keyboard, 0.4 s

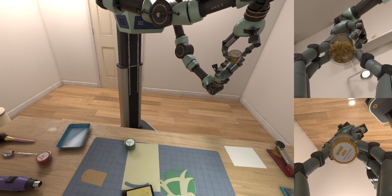R 373 114 575, 20 87 45, -97 12 21, 47, tips 0 -32 145, 12 32 146, -12 33 146. L 378 146 591, -15 -83 -54, -91 33 -25, 43, tips 0 30 145, 12 -30 146, -12 -30 146. Camera 542, 2 51 86, 100 -4 0

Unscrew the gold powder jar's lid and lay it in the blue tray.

R> a1 r1 w2 k2 q11 l6 x15 L> x15
